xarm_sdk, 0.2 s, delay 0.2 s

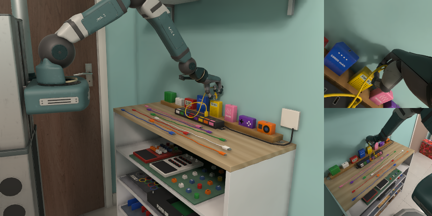R 741 127 113, 35 -1 -94, 91 24 34, 2, tips 17 34 107, 18 57 108, 7 45 63. Base. Camera 89 -1000 376, 31 92 -24, 95 -32 1
arm.set_servo_cartesian([741.0, 126.9, 112.6, 159.9, 5.2, 103.0])
arm.set_gripper_position(16)
arm.move_thumb(17.3, 34.2, 106.5)
arm.move_index(18.4, 57.1, 108.3)
arm.move_middle(6.6, 45.0, 62.7)
base.move(0.0, 0.0, 0.0)

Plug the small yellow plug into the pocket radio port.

arm.set_servo_cartesian([741.3, 127.1, 107.5, 159.9, 5.3, 102.9])
arm.set_gripper_position(0)
arm.move_thumb(18.2, 40.2, 104.2)
arm.move_index(19.4, 51.0, 105.0)
base.move(-0.1, 0.0, 0.0)
